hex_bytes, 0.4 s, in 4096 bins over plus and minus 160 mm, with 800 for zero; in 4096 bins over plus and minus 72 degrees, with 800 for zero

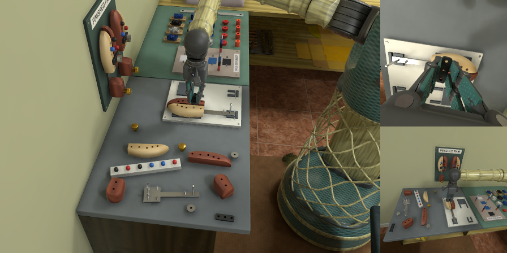R 31 837 986, 0 100 0, -97 0 25, 20. Base. Camera 953, 1 71 70, 100 -2 0

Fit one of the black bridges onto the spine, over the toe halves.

6EA84E805802803731FFF800800800
